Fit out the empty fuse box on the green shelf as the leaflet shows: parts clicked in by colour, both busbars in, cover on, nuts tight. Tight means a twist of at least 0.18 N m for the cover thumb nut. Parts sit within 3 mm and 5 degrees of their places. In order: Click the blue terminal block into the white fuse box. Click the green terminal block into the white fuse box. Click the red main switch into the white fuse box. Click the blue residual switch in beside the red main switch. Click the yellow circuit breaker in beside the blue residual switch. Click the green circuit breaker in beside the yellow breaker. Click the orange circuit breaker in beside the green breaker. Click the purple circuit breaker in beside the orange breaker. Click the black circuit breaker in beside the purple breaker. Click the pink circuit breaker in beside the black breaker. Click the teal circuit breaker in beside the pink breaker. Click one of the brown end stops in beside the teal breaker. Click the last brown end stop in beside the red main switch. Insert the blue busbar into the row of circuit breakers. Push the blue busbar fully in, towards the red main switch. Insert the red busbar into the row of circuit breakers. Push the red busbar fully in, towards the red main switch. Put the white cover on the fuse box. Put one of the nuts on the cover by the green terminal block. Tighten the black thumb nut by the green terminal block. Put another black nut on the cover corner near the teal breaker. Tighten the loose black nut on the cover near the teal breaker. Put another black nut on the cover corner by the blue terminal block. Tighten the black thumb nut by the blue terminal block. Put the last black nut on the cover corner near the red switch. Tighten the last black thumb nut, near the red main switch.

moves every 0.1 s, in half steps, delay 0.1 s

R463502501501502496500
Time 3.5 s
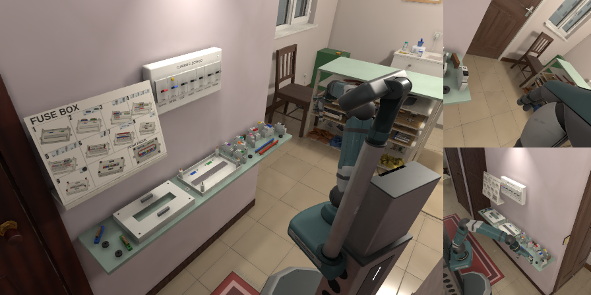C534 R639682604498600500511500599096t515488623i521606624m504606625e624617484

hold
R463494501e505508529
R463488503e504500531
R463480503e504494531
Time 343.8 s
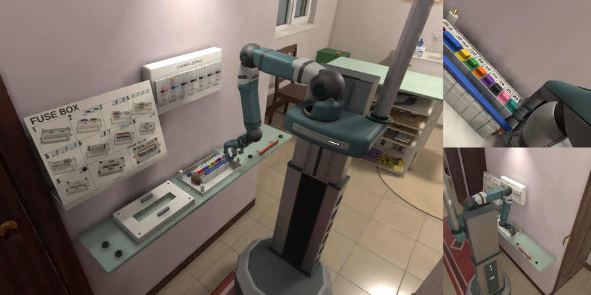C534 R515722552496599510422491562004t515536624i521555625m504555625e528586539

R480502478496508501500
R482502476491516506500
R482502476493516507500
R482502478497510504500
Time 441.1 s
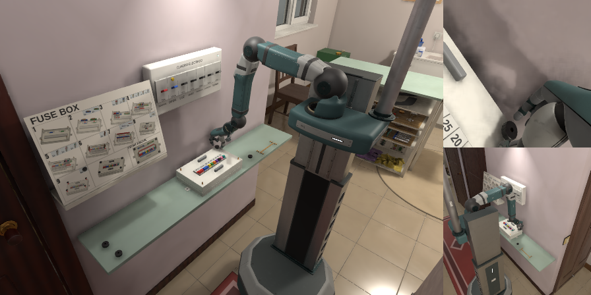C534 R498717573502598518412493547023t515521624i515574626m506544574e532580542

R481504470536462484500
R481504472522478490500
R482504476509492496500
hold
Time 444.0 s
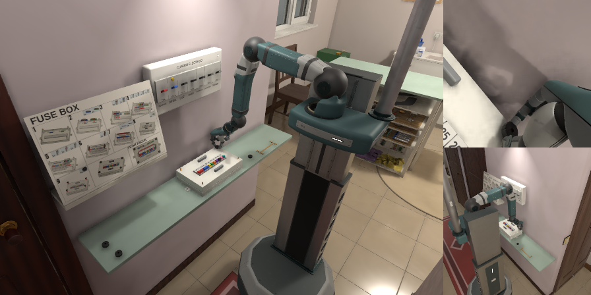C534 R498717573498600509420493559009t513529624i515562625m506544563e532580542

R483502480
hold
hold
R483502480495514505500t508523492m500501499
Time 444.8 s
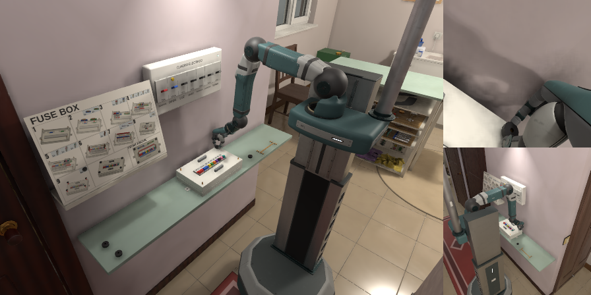C534 R498717574488599499434493575009t514529624i515562625m506545562e533581543

R485502481487530516500
R485502481489528516500
R487502481491526517500
R487504481491526517500
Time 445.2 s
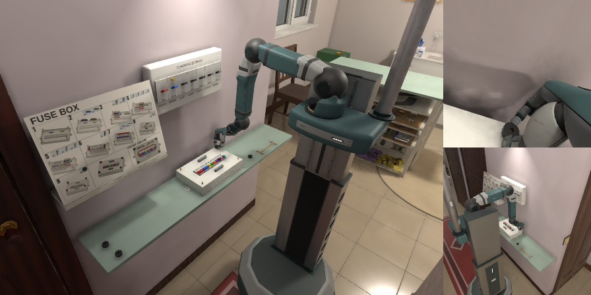C534 R499717574474596493450494587009t513530624i515562625m506545562e534582544

R487504481491524517500
R485502481496516509500
hold
Rt510522492i504478491
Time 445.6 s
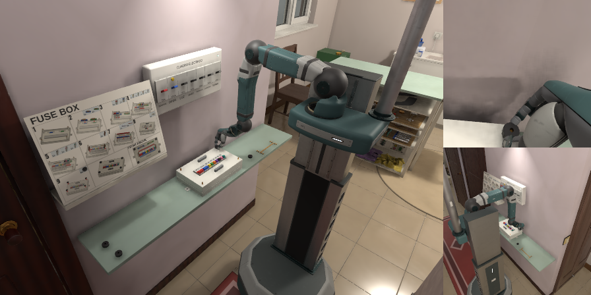C534 R499717574464593491462494592009t512530624i516562625m506545562e534584545

hold
Rt508517495i502483494
R481502480t502506499i499494498
Rt499499500i499501500
Rt499497500i499503500
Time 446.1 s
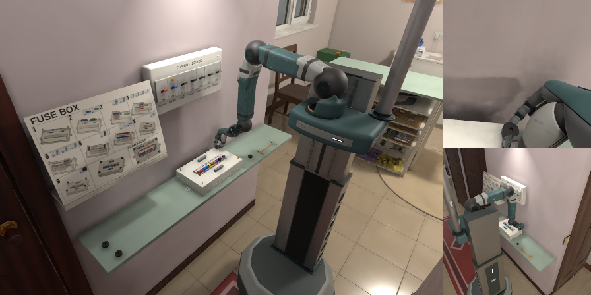C534 R499717574464593491462494592009t513529624i517562625m506545562e534584545

Rt500495500i499504500
Rt502492500i499509500m500499505
Rt502494500i499507500m500498507
Rt502497500i500504500m500499508
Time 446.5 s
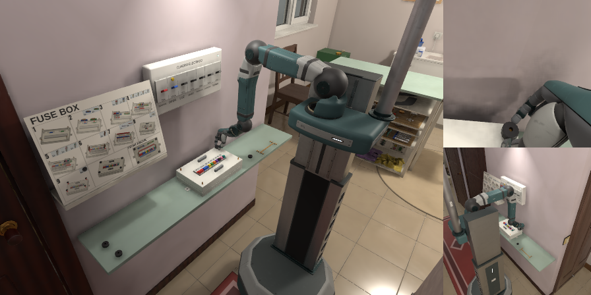C534 R499717574464593491462494592017t513524624i515568626m506545564e534584545

Rm500500506
Rm500500505
Rm500500502
Rm500500502
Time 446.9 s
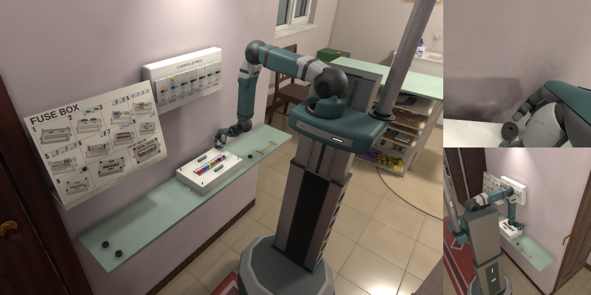C534 R499717574464593491462494592022t514521624i515572626m506543573e534584545

R480502478503498496500
R476500477512482482500
R474500477521462467500
R472500476525454464500
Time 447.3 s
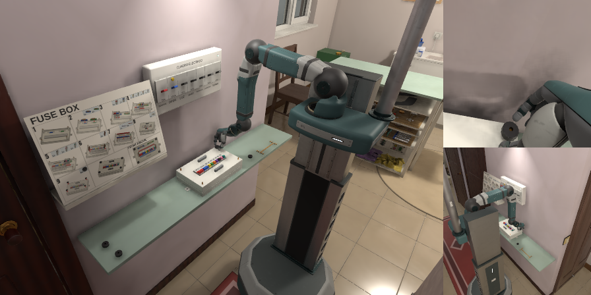C534 R499717574472596492453493588022t514521624i515572626m506543574e534583545

R472498476527452466500
R474500475528454471500
R477502473530454473500
R477502471533454476500
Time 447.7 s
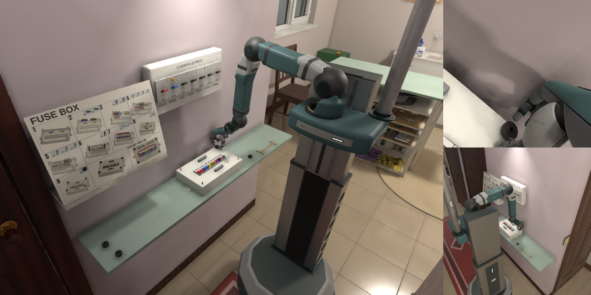C534 R499717574495600506424493564022t514521624i515572626m506543574e533580543

R477502471535454478500
R479504470536456481500
R481504470536458483500
R481504472525474488500
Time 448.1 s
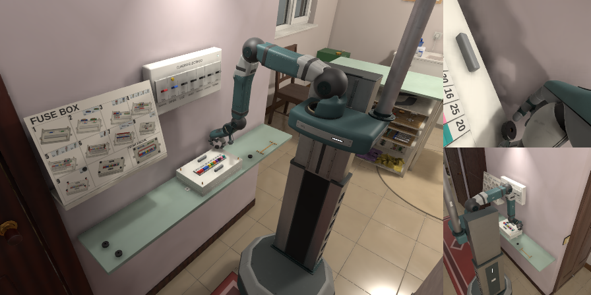C534 R498717573504595530406493533022t514521624i515572626m506543574e531581541

hold
R482502476502500498500
hold
Rt501504501i500494500
hold
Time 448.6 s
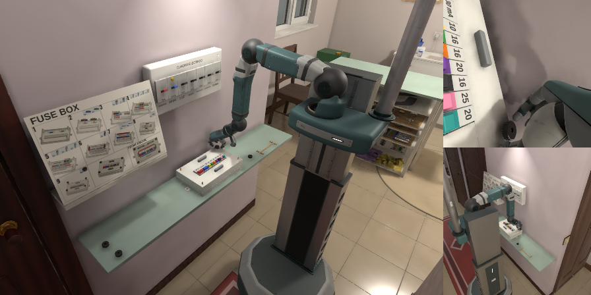C534 R498717573504593537403494524021t515521624i515572626m506543574e530582540

Rt501504500i500494500
Rt500506500i500494500
Ri500494500
Rt500505500i500494500
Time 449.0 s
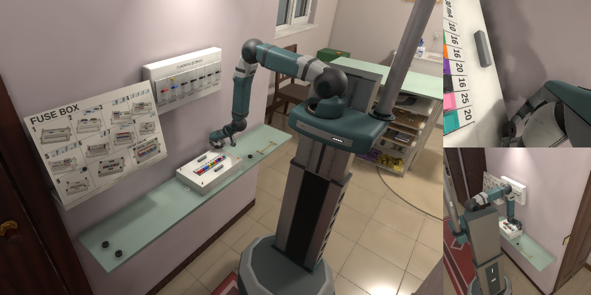C534 R498717573504593537403494524012t515527625i516565626m506543574e530582540

R482502478t500501499i500496499
Rt501510497i502489496m500500498
Rt501518494i503481493m500500497
Rt502524492i504476490m500500497
Rm500500497
Rm500500497
Rm500500497
Rm500500497
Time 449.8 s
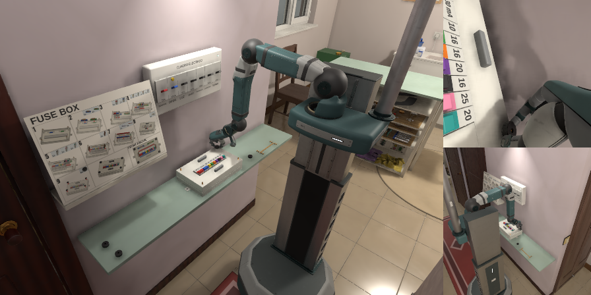C534 R498717573504593537403494524008t515530624i515562625m507544570e530582540

hold
R481500480493510503500m500500497
R483500482485520505500
R483500482480528508500i504477491m500500497
R483500484478532510500
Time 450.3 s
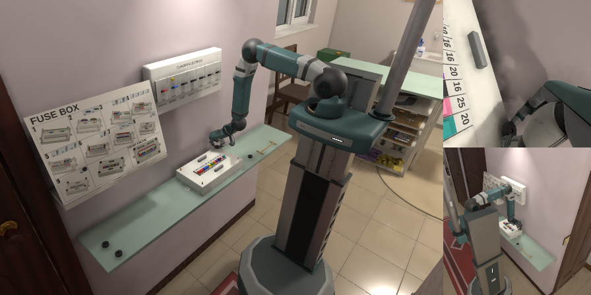C534 R498717573504595532405494531008t514529624i515562625m507544566e530581541

R485500485477534512500
R485500485479534512500t506523492m500501498
R487500485482532511500
R487500485484528511500t509523492
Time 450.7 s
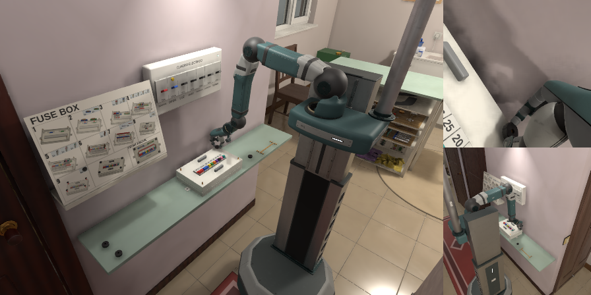C534 R498717573500599514415493552008t510529624i515562625m507544564e531580542

R487502483491518506500
R485502483498508502500
Rt511524492
hold
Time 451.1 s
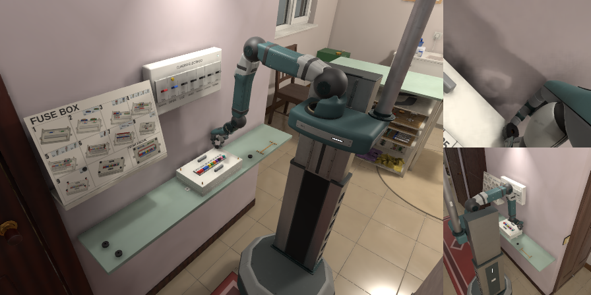C534 R498717573496600506423493563009t510529624i515561625m507545562e532580542

R487502481500504500500
R487502483495514505500
R489502484488524510500t512524492i503479492
R489502484485528513500
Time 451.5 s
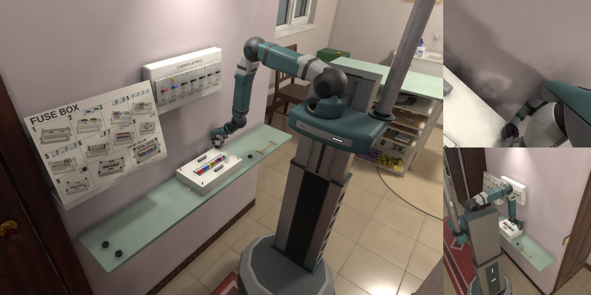C534 R498717573493600504426492567009t510529624i516561625m507545562e532580543

R489502484487530514500
R489502484487530516500
R491504484487530516500t513524492
R491504484489528516500
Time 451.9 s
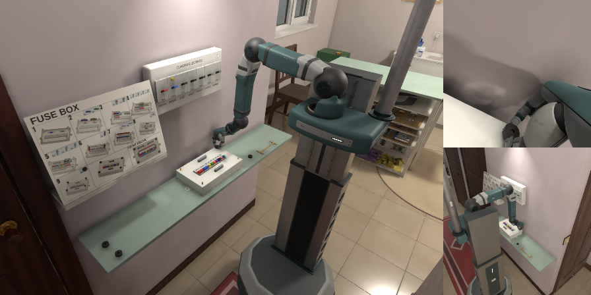C534 R498717573481598495442493581009t510529624i515562625m507545562e533581544

R491504482489528516500
R491504482491526517500t515524492
R491504482491524517500
R489504482494516511500
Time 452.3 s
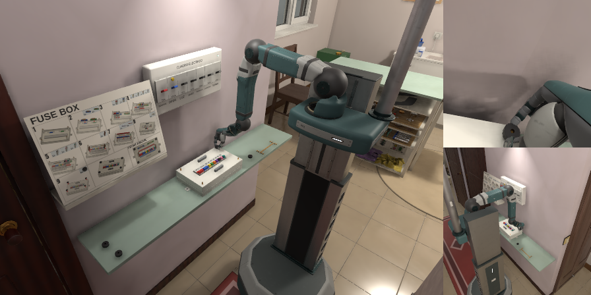C534 R498717573468594492458494590009t510529624i515562626m507545562e534583545

R487504481499508504500
hold
hold
R478502479t510518494i503483494
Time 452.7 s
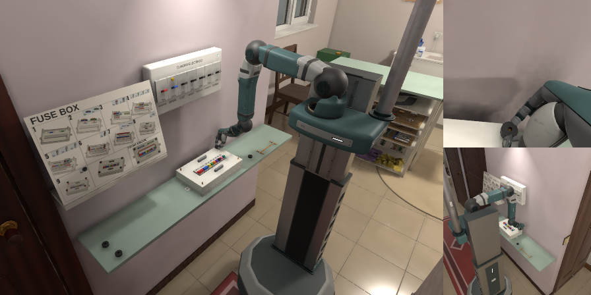C534 R499717574464593491462494592008t513530624i515562626m507545562e534584545

R478502477t504506499i501494499
Rt500499500i500501500
R478502477503498496500t501497500i500503500
R476502477512482482500t502495500i500504499
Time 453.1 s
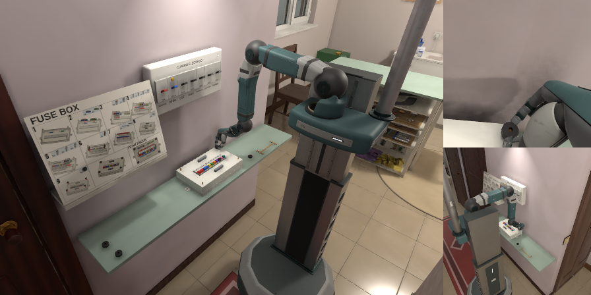C534 R499717574464593491462494592011t511529624i515565626m507545562e534584545

R474502479521462467500t503491500i500509499m500499505
R472500476525454464500t502494500i500508499m500499506
R472498474527454466500i500504500m500501507
R474500475528454469500t501500500m499500506
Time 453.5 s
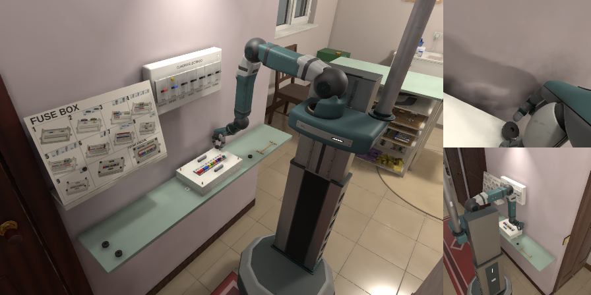C534 R499717573485599498437492577022t514521624i515573625m507544567e533582544

R477502473530454473500m499500505
R477502471531454475500m500499504
R477502469533454478500i500499500m500500502
R479504470536454481500
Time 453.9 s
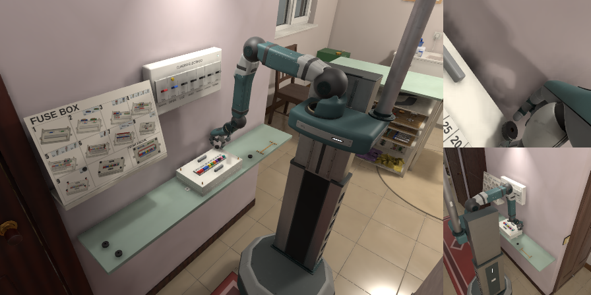C534 R498717573502599517413493549022t515521624i515573625m506543573e532580542

R481504470538458483500
R481504474525474488500
hold
R482502478502500498500
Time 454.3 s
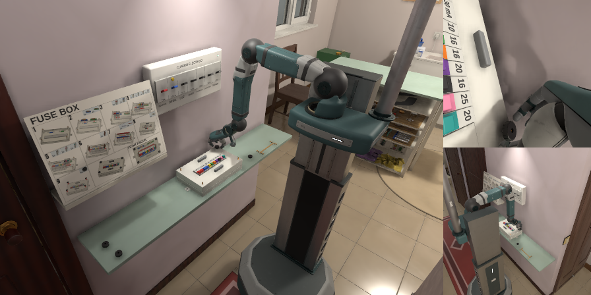C534 R498717573504593537403495524022t515521624i515572625m506544574e530582540

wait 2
Rt501504500i500495500
hold
Rt500504500i500495500
Rt500503500i500495500
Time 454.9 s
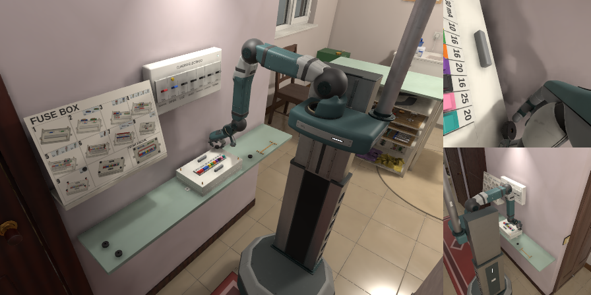C534 R498717573504593537403495524017t515524624i515569625m506544574e530582540

Rt500503500i500495500
R482502478500504500500t500503500i500495500
R481502480493510503500t500499500i500499500
R483502482487520506500t500507498i501491497m500500499
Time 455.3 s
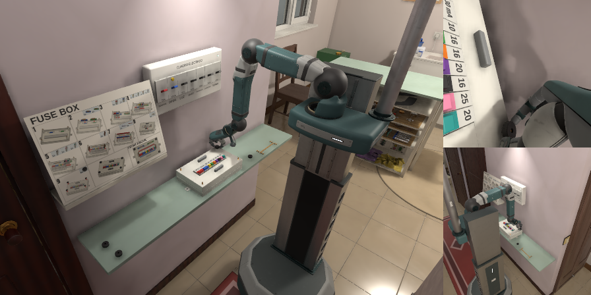C534 R498717573504593537403494525013t515527624i515565626m506544574e530582540

R483500482480528508500t501516495i502483494m500500497
R483500482478532510500t502523493i503478492
R483500482478532510500t502518495i503482494m500500497
R485500483480532510500t503518495i503482494m500500497
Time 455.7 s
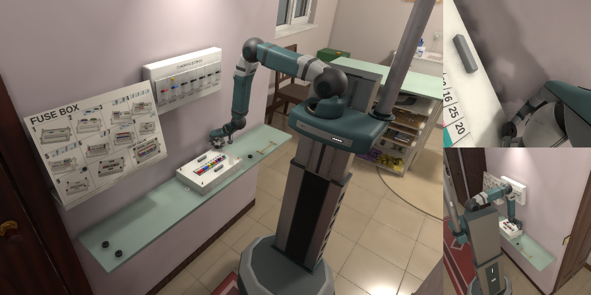C534 R498717573503597523409493542010t514528623i515562625m506544571e531581541

R485500483481532513500t504519494i503482493m500500497
R485502483484528511500t505520494i503481493m500500497
R485502481491518506500t506521493i503480492m500500497
Rt507521493m500500497
